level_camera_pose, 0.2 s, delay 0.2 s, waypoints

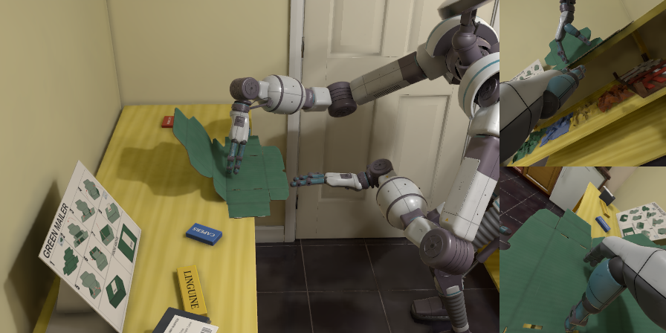R -55 1060 1777, -14 99 3, -16 1 -99, 119, tips 21 -14 152, 29 129 154, 6 130 154. L 242 1215 1726, -53 85 -2, 85 53 2, 36, tips 73 -128 92, 37 -177 119, 6 -190 126. Base. Camera 1902, -1 52 85, 100 1 0
R486765694486599503484501401119t500500500i500500500m500500500 L561804682447585498585553502036t500500500i500500500m500500500 B500500500

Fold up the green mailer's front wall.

R486767694 L558804681447585498585553502034i500500501m500501500 B501500500
